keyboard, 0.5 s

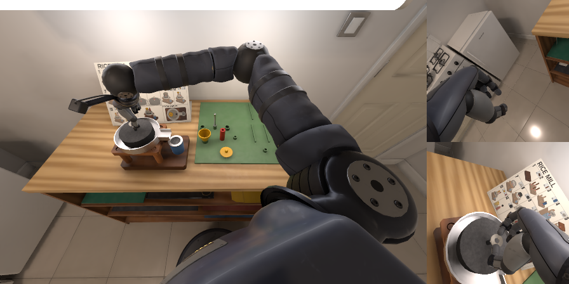R -290 363 373, 1 100 0, -70 1 72, 11, tips 18 28 107, 18 63 108, 6 44 64, -10 42 57, -22 41 52. L -555 354 -145, 1 100 1, 88 0 -47, 10, tips 15 -29 124, 15 -64 126, 7 -44 74, -10 -40 66, -21 -40 60. Base. Head -34 52. Camera 552, 0 78 62, 100 0 0

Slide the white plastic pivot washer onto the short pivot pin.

R> a4 f3 s1 x4
